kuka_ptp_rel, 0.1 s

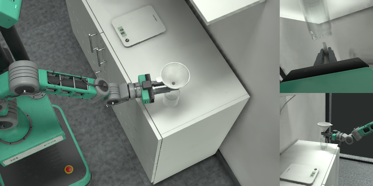R joints -73 3 41 90 0 -44 0, 262 666 158, 29 96 0, -96 29 1, 17. Torso joints 415. Camera 855 181 1648, -38 21 -90, 45 89 2

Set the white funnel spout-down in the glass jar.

PTP_REL {A1 -0.02, A2 0.76, A3 0.42, A4 -0.24, A5 0.00, A6 -0.96, A7 -0.02}
GRIP(0.2)
